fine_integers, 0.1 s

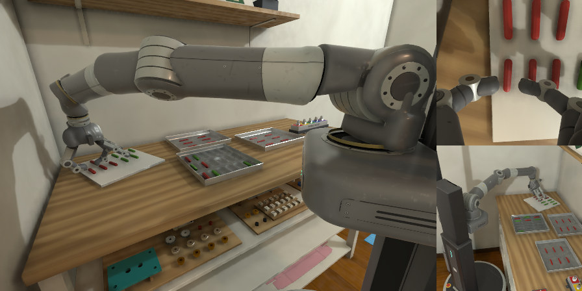R 878 7 35, 21 -14 -97, -30 -95 7, 25, tips 0 -26 158, 30 125 157, 0 22 160, -30 124 157. Base. Camera 177 454 332, 37 -87 -32, -92 -38 -3
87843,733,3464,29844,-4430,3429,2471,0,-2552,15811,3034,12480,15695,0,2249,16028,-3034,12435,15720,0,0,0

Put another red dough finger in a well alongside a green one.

87555,834,2101,29789,-4496,3463,1645,0,-2110,15809,3034,12428,15737,0,1760,16026,-3034,12443,15711,27,0,-5
